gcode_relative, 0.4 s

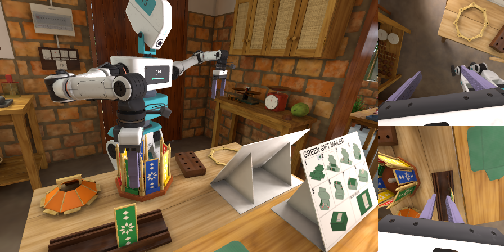R 498 -502 204, -1 1 -100, 66 -75 -1, 32. L 350 375 300, 0 0 -100, 0 -100 0, 128. Base. Camera 849 -808 538, -48 80 -35, 84 53 6

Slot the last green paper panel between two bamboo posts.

T1 G91 G1 X21.0 Y-50.2 Z-12.9 A0.0 B0.1 C12.3 S32.4
